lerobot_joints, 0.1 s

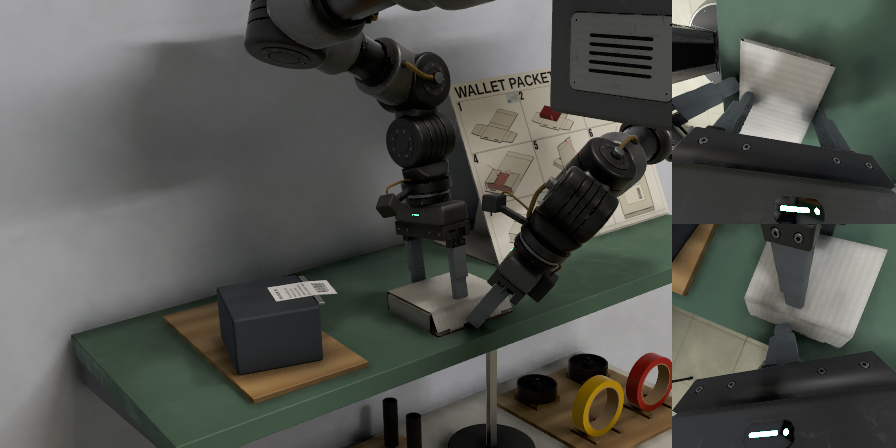R joints 44 7 -106 107 -12 -78 93, 342 82 17, 51 33 -79, 54 -84 -1, 0. L joints 78 8 -114 90 -65 -3 82, 426 80 36, -16 0 -99, 99 0 -16, 82. Torso joints 812. Camera -484 818 505, 81 -51 -30, -55 -84 -5
{"right_j1.pos": 43.5, "right_j2.pos": 7.5, "right_j3.pos": -106.5, "right_j4.pos": 106.9, "right_j5.pos": -11.6, "right_j6.pos": -77.7, "right_j7.pos": 93.1, "right_grip.pos": 0, "left_j1.pos": 77.5, "left_j2.pos": 8.3, "left_j3.pos": -114.0, "left_j4.pos": 90.1, "left_j5.pos": -65.5, "left_j6.pos": -3.5, "left_j7.pos": 81.6, "left_grip.pos": 74, "t1.pos": 812.0}

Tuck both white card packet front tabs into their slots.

{"right_j1.pos": 44.3, "right_j2.pos": 7.3, "right_j3.pos": -106.7, "right_j4.pos": 106.0, "right_j5.pos": -11.1, "right_j6.pos": -77.5, "right_j7.pos": 93.3, "right_grip.pos": 0, "left_j1.pos": 77.0, "left_j2.pos": 8.2, "left_j3.pos": -114.2, "left_j4.pos": 90.2, "left_j5.pos": -65.4, "left_j6.pos": -3.0, "left_j7.pos": 81.6, "left_grip.pos": 73, "t1.pos": 811.8}
